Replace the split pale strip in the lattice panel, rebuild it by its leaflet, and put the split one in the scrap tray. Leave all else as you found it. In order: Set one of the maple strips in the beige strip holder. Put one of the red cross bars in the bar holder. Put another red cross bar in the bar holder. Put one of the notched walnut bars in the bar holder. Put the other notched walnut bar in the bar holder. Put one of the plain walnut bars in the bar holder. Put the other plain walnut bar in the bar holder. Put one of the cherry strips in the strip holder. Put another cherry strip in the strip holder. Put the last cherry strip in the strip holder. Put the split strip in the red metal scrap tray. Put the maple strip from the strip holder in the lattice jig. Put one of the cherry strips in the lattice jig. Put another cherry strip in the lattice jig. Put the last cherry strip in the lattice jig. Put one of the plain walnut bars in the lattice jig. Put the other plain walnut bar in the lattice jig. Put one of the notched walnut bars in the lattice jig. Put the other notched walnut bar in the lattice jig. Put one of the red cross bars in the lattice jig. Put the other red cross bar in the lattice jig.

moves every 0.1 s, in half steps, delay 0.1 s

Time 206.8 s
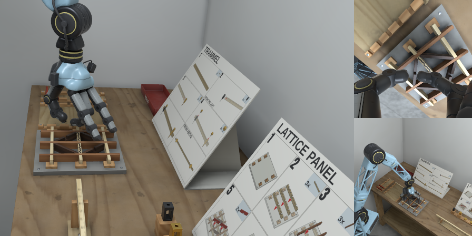C522 R440627537500600501586501448016t500479658i530625657m500518660r470622659e373464547

R501516492
Rr500503497
R500500500
Rr500503497
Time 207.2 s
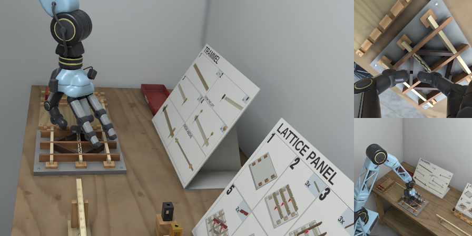C522 R440629536500600500585500448016t500479658i530625657m500518660r470622660e375465547

Rr500504496
hold
R498504500
R498514502
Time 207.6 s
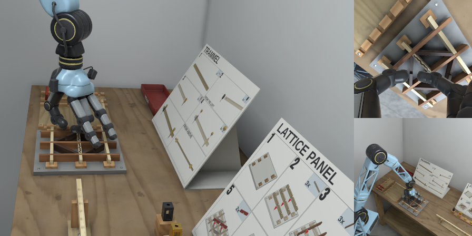C522 R440630536500600500585500448016t500479658i530625657m500518660r470621660e375465547

R501522504
R501526504
R500520502
hold
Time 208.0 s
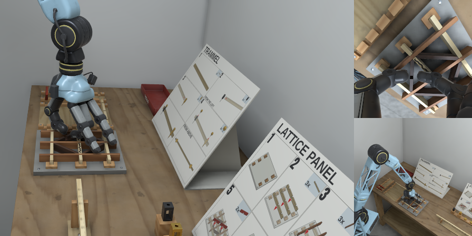C522 R440634536500600500585500448016t500479658i530625657m500518660r470622660e378467548

Rr500506495
hold
Rr500506494
Rt500503500m500497500r500499500
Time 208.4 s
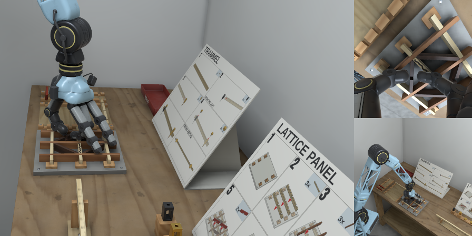C522 R440634536500600500585500448015t500479658i530625657m500518660r470626655e379468548

Rt500505500m500495500r500498502
hold
Rt500504500m500495500
Rt500504500m500495500r500499501
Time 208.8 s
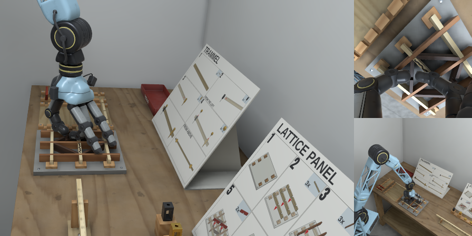C522 R440635536500600500585500448007t500483658i530625657m500514660r470626656e379468548

Rm500495500
Rt500504500m500495500
Rt500499500m500499500
Rt500502498i500497502m500496497r500497503
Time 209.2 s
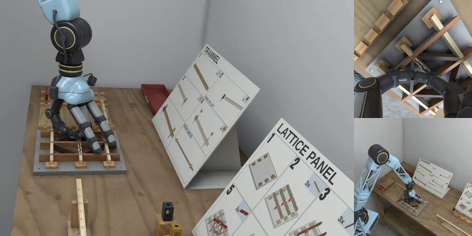C522 R440635537500600500585500448001t500486658i530625657m500510660r470625656e379468548

Ri500494505r500494505
R500494500t500504498i500494505m500495498r500494505
R500484500i500495504m500495498
R500476500i500494505m500494497r500493506
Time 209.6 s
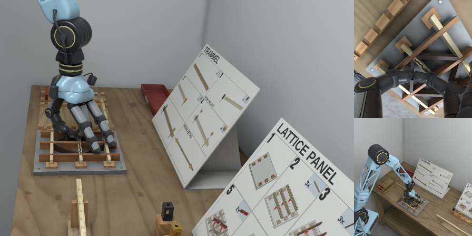C522 R440634537500600500585499448001t500485658i530619661m500510660r470621660e379467548

R500472498t500505497i500493505m500493496r500492506
R498468502i500493505m500492496
R497464509500498500500t500506497i500492505m500491495
R495468529500492500500i500493504r500495503
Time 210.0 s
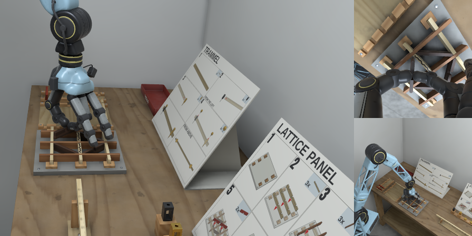C522 R440626537500600500585499448001t500486658i530610668m500509660r470612667e372464548

R490476557500486502500t500507496i500494504m500490494r500494504
R484486580500482502500i500495503m500489494r500493504
R480494597500478500500t500508495i500495503m500488493r500493504
R475500604500476500500i500495503r500494503
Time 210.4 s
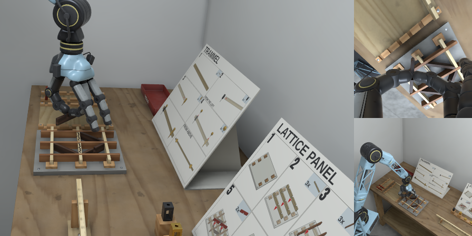C522 R437623553500600500591500460001t500486658i530604672m500509660r470605671e367461553

R476502606500474500500t500509495i500495503m500487492r500493503
R478500605502474500500i500495503m500486492r500494503
R477498603502476500500
R477500603500476502500i500497501r500496502
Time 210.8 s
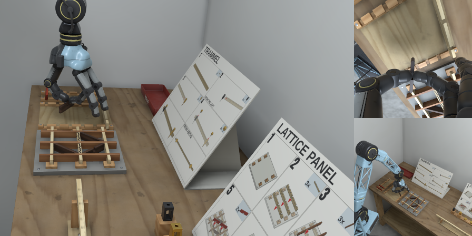C522 R432623573500600500597500475000t500486658i530598675m500509660r470598674e364461559

R478500605500474502500
R478500605502474500500i500498501
R477500603502476500500
R477500603502476500500
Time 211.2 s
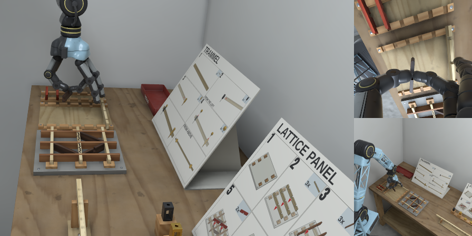C522 R427623595500600500600500494000t500486658i530596676m500509660r470595676e363462567

R477500603500476500500
R477500603500474500500
R478500605502474500500
R482512593502478502500e512518532
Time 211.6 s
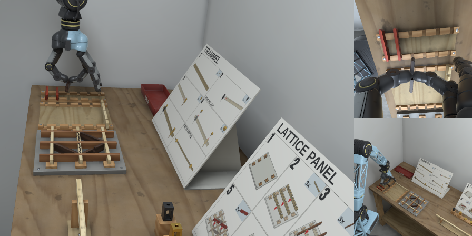C522 R422623618500600499599500513000t500486658i530595676m500509660r470595676e362464576

R484530572502484502500e522524535
R491544544502490500500e526526532
R496540521e522522523
R499526504502498500500
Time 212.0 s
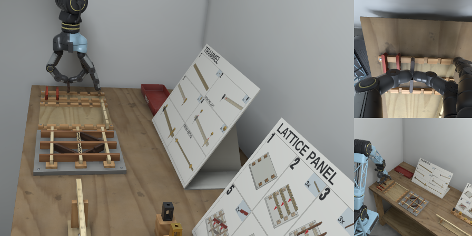C522 R420630631500600500597500523000t500486658i530595676m500509660r470595676e365468584

hold
R500502498
R500500500
hold
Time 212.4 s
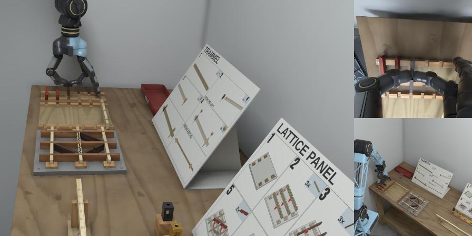C522 R419632632500600500597500524000t500486658i530595676m500509660r470595676e367470585

R500502500
R500506500498500502500
R500510500499500504500
R500514500
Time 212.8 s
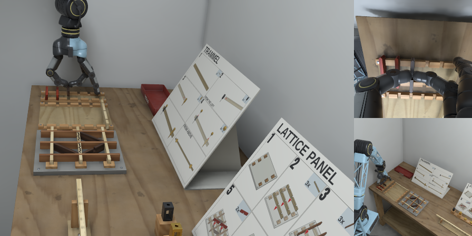C522 R419633632498600500597502524000t500486658i530595676m500509660r470595676e369471586

R500512500500500502500
R500510500
R500508500
hold
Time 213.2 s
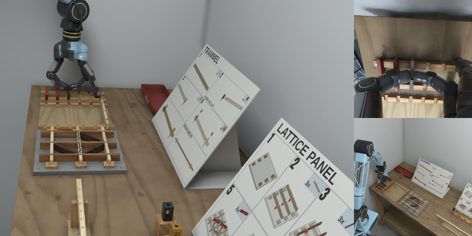C522 R419636632497600500597503524000t500486659i530595676m500509660r470595676e371473587

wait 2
Rt500505497m500493496
Rt500500499m500499500
Rt500499500m500501500
hold
Rt500498500m500502500
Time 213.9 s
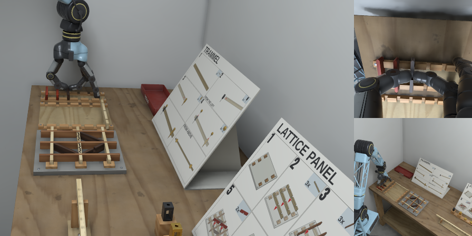C522 R419636632497600500597503524001t500485658i530595676m500509660r470595676e371473587

Rt500496500i500512493m500505500r500512494
Rt500493500i500517491m500508500r500520489
Rt500495500i500520487m500507500r500520488
Ri500516489r500516489
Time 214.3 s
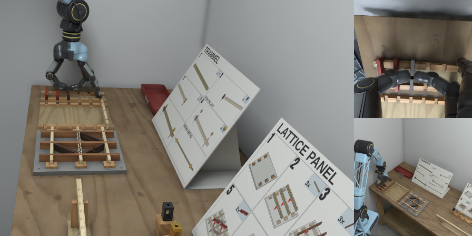C522 R419636632497600500597503524009t500482658i530605671m500514660r470606671e370473587

Ri500511491r500511491
Rr500507494
Ri500505496r500504496
Ri500503497
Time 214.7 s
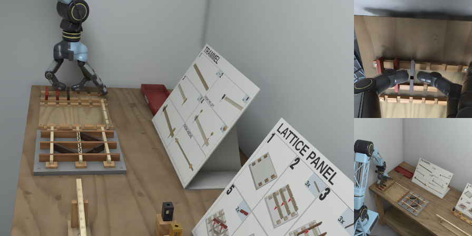C522 R419636632497600500597502524016t500479658i530622659m500518660r470623659e370473587

hold
R500492500
R502476500
R506462487500504500500
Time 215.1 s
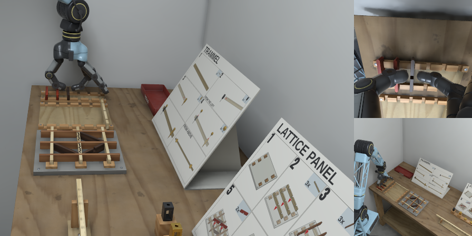C522 R419634632497600500597502524016t500479658i530624657m500518660r470624657e369471586

R514454461500508500500
R525458435500514500500
R535474411500518500500
R539492398500522500500
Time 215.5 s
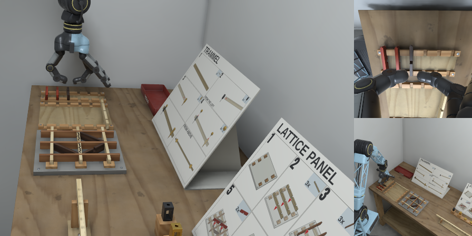C522 R422626624498600500598502518016t500479658i530624657m500518660r470624657e366467580

R540498393500522500500
R540500393498522500500
R540500393498522500500
R540500393500522498500
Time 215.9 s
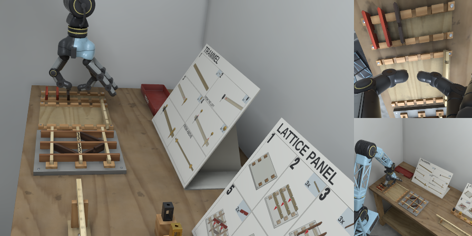C522 R431625602498600501600502502016t500479658i530624657m500518660r470624657e368465570

R540500393500522498500
R540500394498522498500
R543500395498522500500
R542500393498522500500
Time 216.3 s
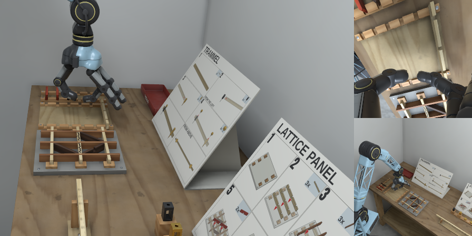C522 R441625576499600501599501483016t500479658i530624657m500518660r470624657e372465560

R540500393498522498500
R538500394498522498500
R541498395500522498500
R542500393500522498500
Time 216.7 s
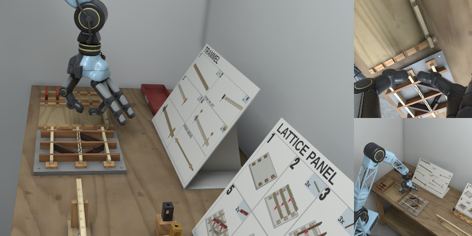C522 R449625556499600500595501469016t500479658i530624657m500518660r470624657e376467554

R540502393498522498500
R537502400498522498500
R535504409498520500500
R525512433500514500500
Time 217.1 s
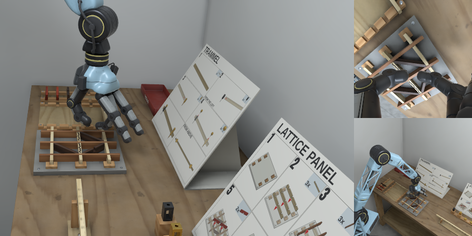C522 R457625534500600500589500454016t500479658i530624657m500518660r470624657e382470546

R516522463500508498500
R505522485
R501512496
hold
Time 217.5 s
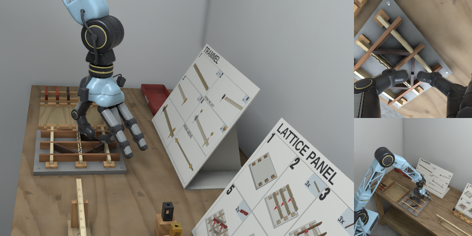C522 R461630524500600500585500448016t500479658i530624657m500518660r470624657e387473542

hold
hold
R500510500
R500520500
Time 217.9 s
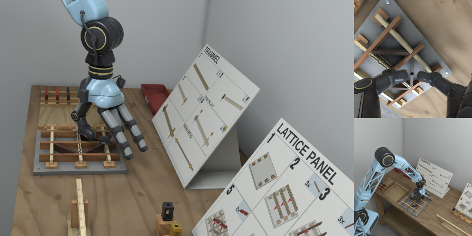C522 R461630524500600500585500448016t500479658i530624657m500518660r470624657e387474542

R500524500
R500522500
R500512500
hold
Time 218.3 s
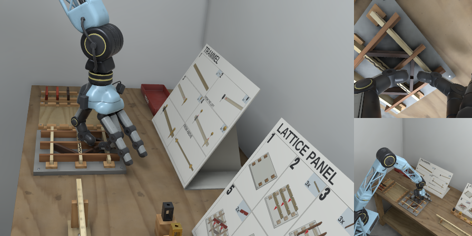C522 R461634523500600500585500448016t500479658i530624657m500518660r470624657e390476542

R500502500
Rt500501500
Rt500502500m500498500
Rt500505500m500495500
